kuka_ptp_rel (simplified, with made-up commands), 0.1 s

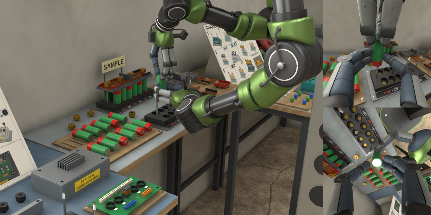R joints -44 -1 110 -40 -98 -110, 405 -8 1037, 0 0 -100, -81 58 0, 31, tips 0 -25 145, 12 23 147, -12 23 147. L joints -19 -23 82 113 -56 -38, 396 -3 987, 87 -49 -1, -49 -87 0, 20, tips 0 20 144, 12 -17 146, -12 -17 146. Torso joints 816. Base. Camera -150 1258 1463, 37 -85 -37, -91 -41 2

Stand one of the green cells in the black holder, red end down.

R: GRIP(30.8)
L: GRIP(5.4)
